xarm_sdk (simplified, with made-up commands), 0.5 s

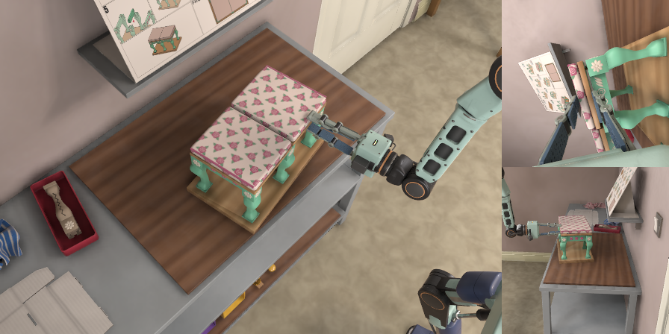R 638 -79 986, 100 0 0, 0 1 -100, 32. Base. Camera 373 614 1966, 28 -44 -85, -82 -57 2
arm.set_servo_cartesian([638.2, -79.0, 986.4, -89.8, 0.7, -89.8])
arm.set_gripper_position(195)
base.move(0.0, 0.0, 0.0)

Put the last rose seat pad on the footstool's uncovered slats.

arm.set_servo_cartesian([638.2, -79.0, 981.4, -90.7, 1.2, -89.8])
arm.set_gripper_position(5)
base.move(0.2, 0.0, 0.0)
